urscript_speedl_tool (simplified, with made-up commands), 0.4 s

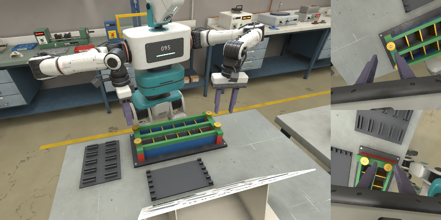R -178 476 605, 1 100 0, -37 1 93, 50. L 232 475 639, 0 100 -1, -100 0 1, 50. Base. Camera 1464, -3 59 81, 100 4 0

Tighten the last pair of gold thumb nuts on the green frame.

right: speedl(in_tool([0.175, -0.085, -0.057, -0.01, 0.00, 0.32]), a=5)
right: rq_move(155)
left: speedl(in_tool([-0.121, -0.153, -0.057, 0.01, 0.00, -0.36]), a=5)
left: rq_move(156)
set_base([0.000, 0.000, 0.000])
